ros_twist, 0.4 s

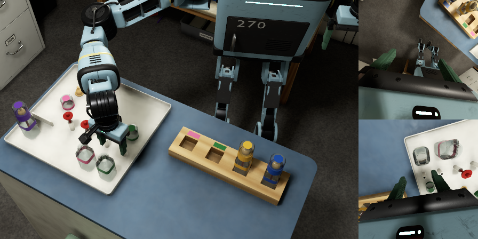R 523 -446 935, 0 0 -100, -37 -93 0, 66. L 273 207 1197, 0 0 -100, 0 -100 0, 110. Base. Camera 1187 -163 2019, -59 -7 -81, -12 99 0

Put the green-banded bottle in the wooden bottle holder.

right_twist: {linear: {x: 0.004, y: -0.038, z: -0.024}, angular: {x: 0.00, y: 0.00, z: 0.00}}
right_gripper: {position: 0.066}
left_twist: {linear: {x: 0.000, y: 0.000, z: 0.000}, angular: {x: 0.00, y: 0.00, z: 0.00}}
left_gripper: {position: 0.110}
cmd_vel: {linear: {x: 0.000, y: 0.000}, angular: {z: 0.000}}
